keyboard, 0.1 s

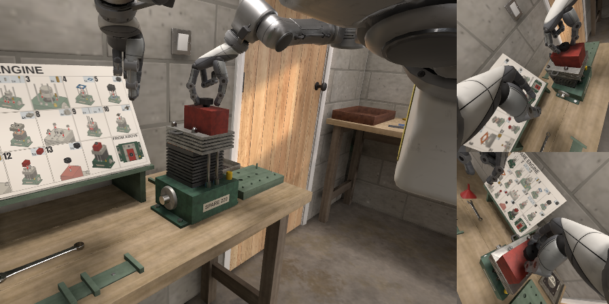R -48 102 784, 1 100 0, -96 1 27, 35, tips 15 26 133, 27 76 136, 6 77 135, -11 45 62. L -186 71 610, 0 100 0, 20 0 -98, 11, tips 15 -31 134, 17 -70 136, 7 -47 80, -11 -44 71. Base. Camera 422, 2 29 96, 100 -6 0

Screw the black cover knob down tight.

R> q11 z8 ring 0 0 2
